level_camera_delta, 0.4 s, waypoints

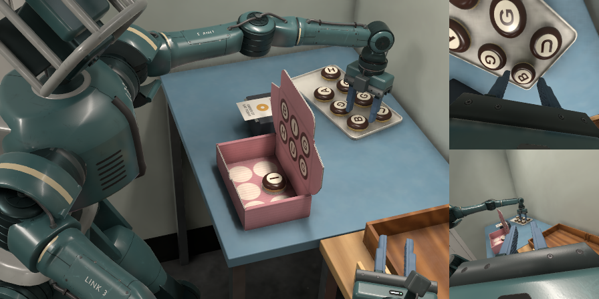R 248 752 658, 22 0 98, 98 -1 -22, 28. L 334 1008 1333, -9 99 -9, 74 1 -67, 57. Base. Camera 1877, -1 65 76, 100 1 0

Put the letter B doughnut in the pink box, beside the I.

R500500500 L495526497499500501501 B500500500
